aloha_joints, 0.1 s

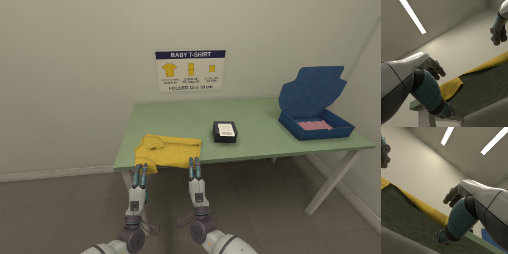R joints 39 18 -41 84 -124 -57 135, 763 -67 764, 100 -1 -3, 3 0 100, 87, tips 21 4 153, 30 112 155, 5 112 154. L joints 45 33 -53 84 -114 -64 143, 756 160 749, 100 -9 -4, -4 0 -100, 89, tips 21 -3 153, 30 -113 155, 6 -113 154. Torso joints 413. Base. Head -5 35. Camera 232 -8 1381, 82 -7 -57, -9 -100 0
[0.781, 0.575, -0.918, 1.470, -1.989, -1.115, 2.491, 0.75, 0.021, -0.003, 0.153, 0.030, -0.113, 0.155, 0.006, -0.113, 0.154, 0.685, 0.306, -0.715, 1.463, -2.159, -0.987, 2.349, 0.73, 0.021, 0.004, 0.153, 0.030, 0.112, 0.155, 0.005, 0.112, 0.154, 0.413, 0.000, 0.000, 0.000, -0.088, 0.609]

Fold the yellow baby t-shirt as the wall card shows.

[0.810, 0.560, -0.919, 1.432, -1.987, -1.104, 2.508, 0.75, 0.021, -0.003, 0.153, 0.030, -0.113, 0.155, 0.006, -0.113, 0.154, 0.715, 0.298, -0.716, 1.430, -2.153, -0.981, 2.360, 0.73, 0.021, 0.005, 0.153, 0.030, 0.111, 0.155, 0.005, 0.111, 0.155, 0.413, 0.000, 0.000, 0.000, -0.088, 0.609]
